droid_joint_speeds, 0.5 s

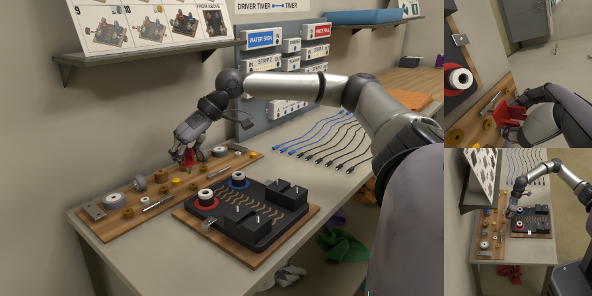R joints 119 76 69 105 -73 -53 -52, 523 -251 123, 41 -17 -90, 37 93 -1, 26, tips 13 20 104, 20 58 105, 5 58 105, -8 36 46. Torso joints 702. Base. Camera 173 305 426, 38 -83 -40, -92 -40 -5

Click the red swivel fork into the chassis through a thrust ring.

[0.01, 0.17, -0.08, 0.28, -0.19, 0.06, 0.16, 0.86, 0.000, 0.000, 0.000, 0.000, 0.000, 0.000, 0.000, 0.000, 0.000, 0.000, 0.000, 0.000, 0.000, 0.000, 0.000, 0.000]
